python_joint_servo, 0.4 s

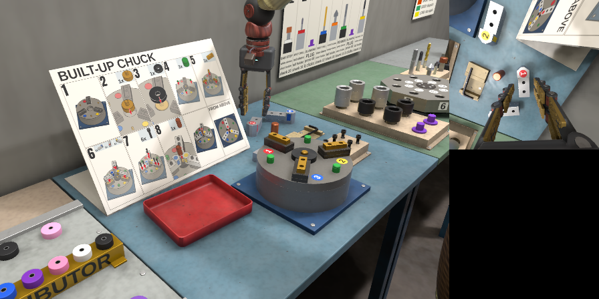R joints -10 48 20 58 0 53 58, 773 134 75, 0 0 -100, 75 67 0, 48. Torso joints 204. Camera -93 780 507, 75 -47 -47, -53 -85 1
arm.servo_j([-0.176, 0.840, 0.352, 1.010, 0.003, 0.934, 1.015])
arm.gripper.move(0.048)
torso.move(0.204)

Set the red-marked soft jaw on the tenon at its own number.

arm.servo_j([-0.177, 0.845, 0.356, 1.010, 0.003, 0.925, 1.016])
